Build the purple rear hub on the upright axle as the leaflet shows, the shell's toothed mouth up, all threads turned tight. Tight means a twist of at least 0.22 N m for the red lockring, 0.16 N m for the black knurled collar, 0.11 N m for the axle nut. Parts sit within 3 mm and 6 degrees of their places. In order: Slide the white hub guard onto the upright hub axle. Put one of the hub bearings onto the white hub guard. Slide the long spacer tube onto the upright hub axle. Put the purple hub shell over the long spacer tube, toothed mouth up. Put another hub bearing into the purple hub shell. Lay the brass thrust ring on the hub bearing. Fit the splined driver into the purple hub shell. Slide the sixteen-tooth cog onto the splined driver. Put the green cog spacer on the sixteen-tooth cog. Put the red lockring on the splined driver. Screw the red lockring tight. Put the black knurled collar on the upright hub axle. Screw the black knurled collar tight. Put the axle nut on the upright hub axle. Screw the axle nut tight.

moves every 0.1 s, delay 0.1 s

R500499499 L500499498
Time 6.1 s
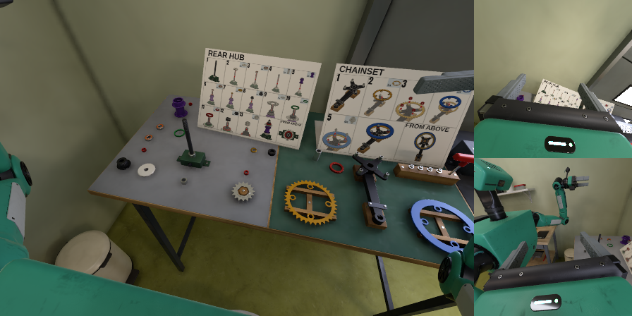C547 R560531299400506497497495600110e621617275 L429505360534507594591474468110e374586316

R494495503497501497500
R485487511492502492500
R475481519487504486500 L500499499
R468478525483506482500
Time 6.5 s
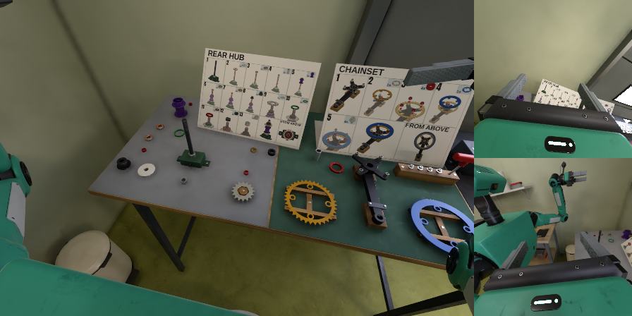C547 R556528302401514498498503600110e623612279 L429505360534507594591474468110e374586316

R464481531479510478500e510428536
R464487536476515474500e503423535
R469502540476521471500e501428526
R478520542478527470500e498438517
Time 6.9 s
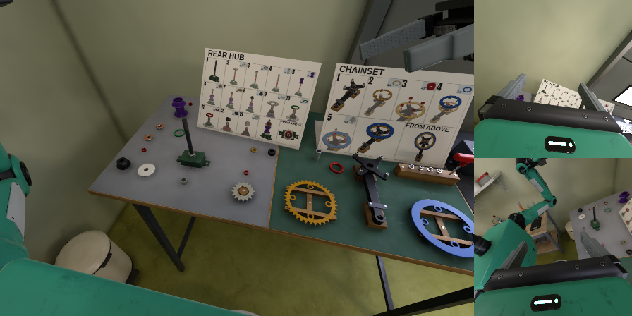C547 R541521316412547503520532593110e628582293 L429505360534507594591474468110e374586316

R492536540481530471500e500457508
R505545536485530475500e500475503
R515550532490528479500e507486495
R520551527493525481500e515487488
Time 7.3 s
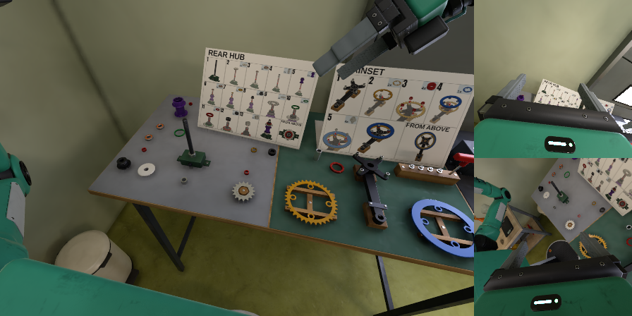C547 R538537333441579517568537564110e628563298 L429505360534507594591474468110e375586316

R524552523495524483500e515493487
R527550520497523485500e513501488
R530549518499521487500e509508490
R532548517500520488500
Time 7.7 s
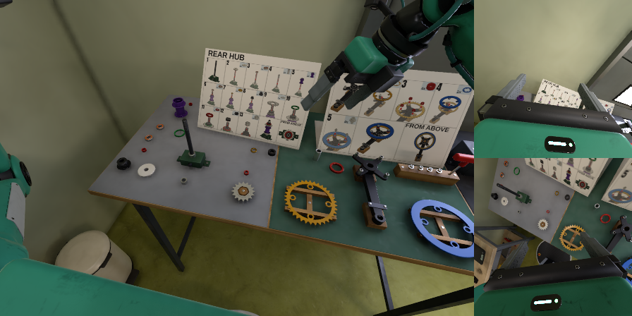C547 R548559344469591527592521534110e633560293 L429505360534507594591474468110e374586316

R534547516500520488500
R536544514501520489500
R532538511502517490500
R525529507502513493500
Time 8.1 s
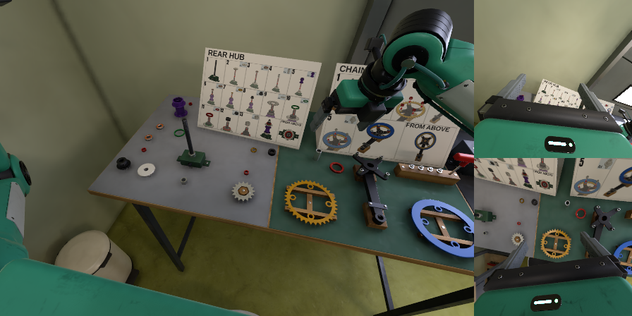C547 R562579351493594533600506506110e637565288 L429505360534507594591474468110e374586316

R515517503501507496500
R507506501501503498500
hold
hold
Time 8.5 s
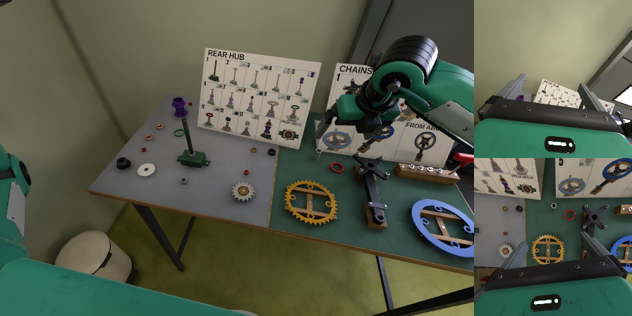C547 R568585353501594534600500496110e639567285 L429505360534507594591474468110e374586316

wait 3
R500498498
hold
hold
R501499498
B502504506
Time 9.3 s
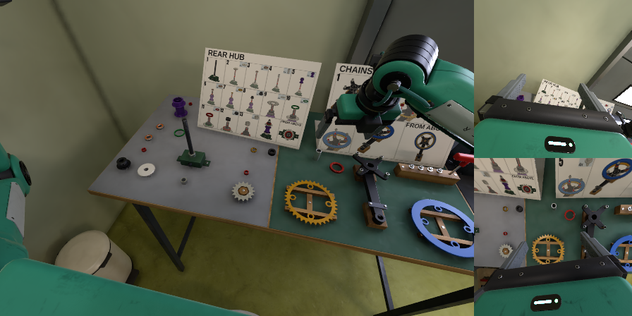C547 R568585353501594535600500496110e639567285 L429505360534507594591474468110e374586316

B506514521
B511525538
B513532548
B513532548
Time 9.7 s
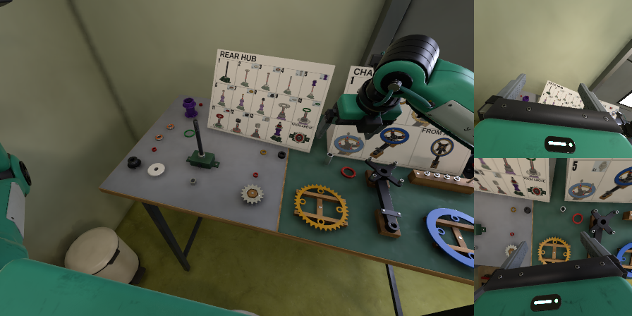C546 R567585353501594535600501496110e637567287 L429504360534507594591475468110e372586317

B510524537
R504498495500500500500 B505512519
hold
hold
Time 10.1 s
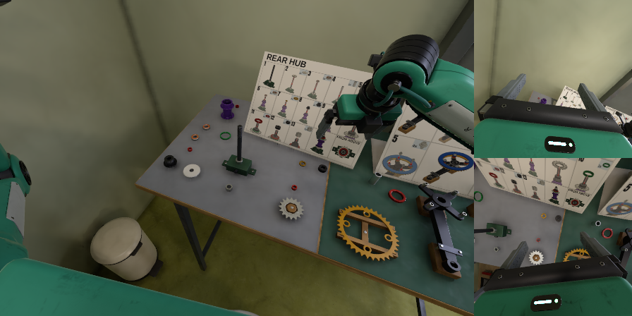C547 R569585352502594534600499496110e642567284 L429505360535507594591473468110e377585315

hold
hold
hold
hold
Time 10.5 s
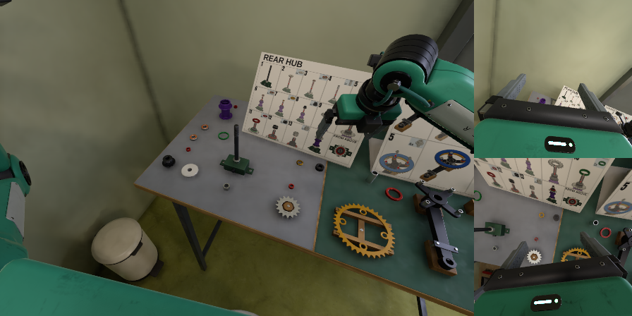C547 R568585353501594534600500496110e639567286 L429504360534507594591474468110e374586316

hold
hold
hold
hold
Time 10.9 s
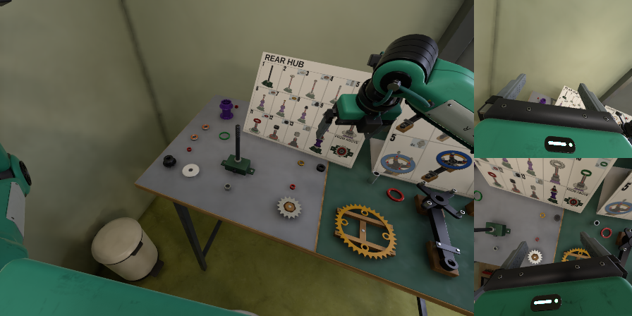C547 R568585353501594534600500496110e639567286 L429504360535507594591474468110e374586316

L506515500496505502500
L514531501491511505494
L520545502488515508500
L522552502487517509491e508527492
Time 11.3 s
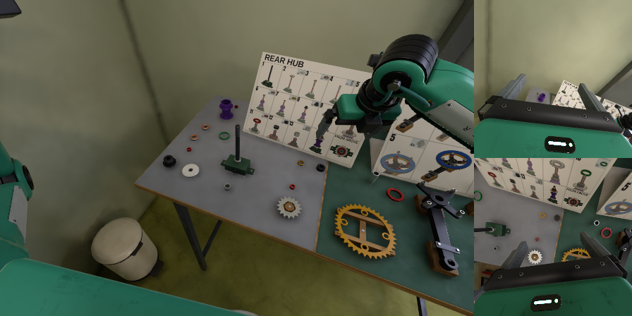C547 R568585353501594534600500496110e639567286 L432511361541514590589475463109e375589315

L522556502486518511500e508527492
L522556502486518512496
L522556501488518513500
L521556501489518514497e504517491
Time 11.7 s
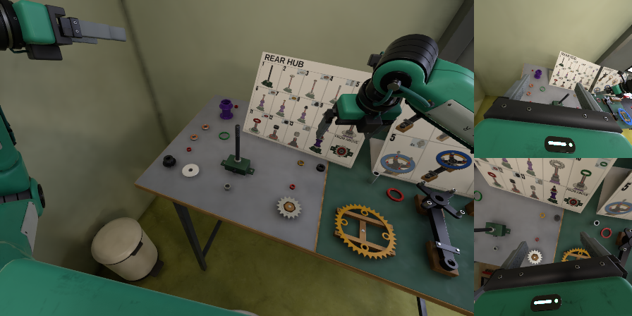C547 R568585353501594534600500496110e639567285 L441534362558538572581479446096e377600311

L520555501490518514500e504514493
L520555501491518515496e504511495
L518556501492517515500e501508495
L517555501494516515497e490498491
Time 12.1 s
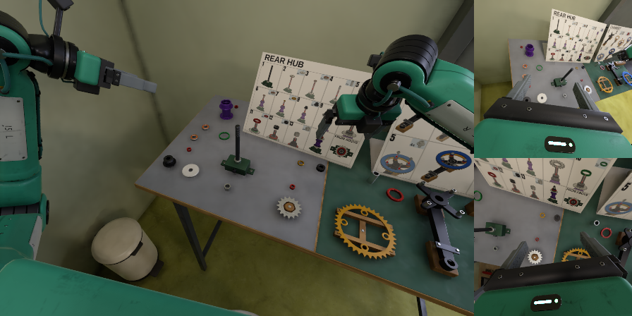C547 R568585353501594534600500496110e639567285 L450559364564560549568486428089e378606307

L515555501495515514500e490497492
L513555501496515514500e499503496
L513556501497514513500
L512555502498512512496
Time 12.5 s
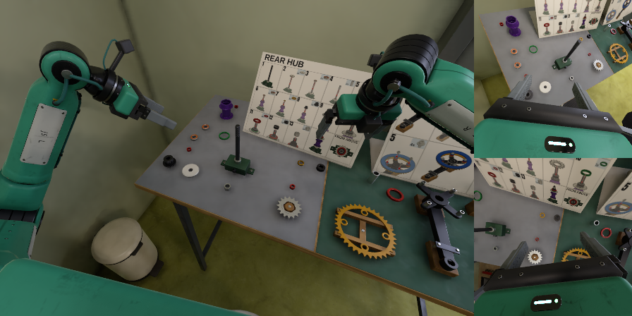C547 R568585353501594534600500496110e639567286 L456583365558576529552492415086e376607304

L511555501499511511500
L509554501500510509500
L507555500500508507500e506516491
L505553500500505506500e506517489
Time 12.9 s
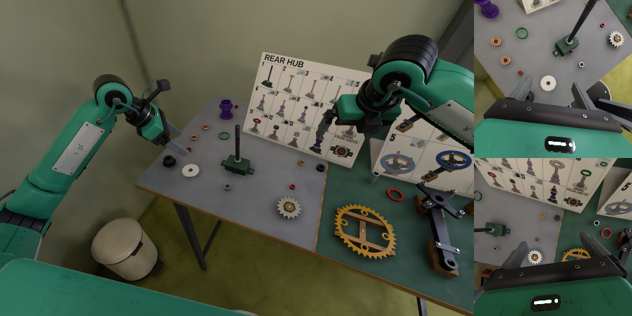C547 R568585353501594534600500496110e639567285 L461607366549585518537498407082e377611302

L503544499501503504500e504514489
L501531499
L500516499
L500504499500500500500
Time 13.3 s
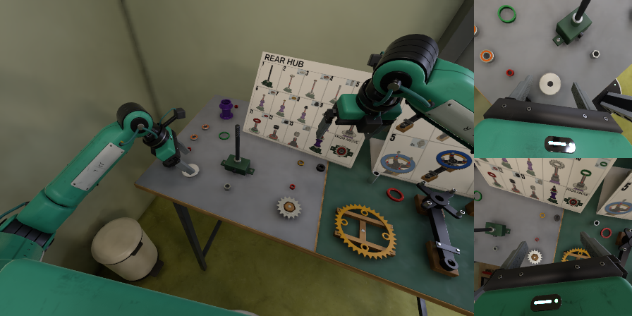C547 R568585353501594534600500496110e639567285 L462627366545588515532500405082e378617297

hold
hold
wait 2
L500498498
hold
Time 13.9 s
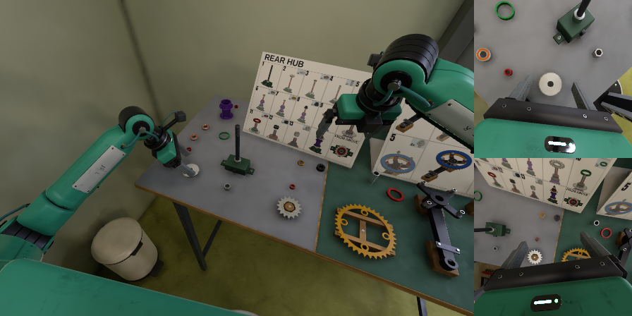C547 R568585353501594534600500496110e639567285 L462628366545588515532500405082e378617296

hold
hold
L501508500500500500497
L501516501500500500494
L501519501
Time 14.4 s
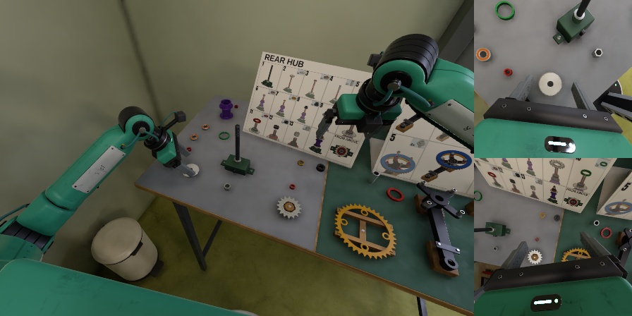C547 R568585353501594534600500496110e639567285 L462629366545588515532500405079e378618296

L500515501
L500509500
hold
hold
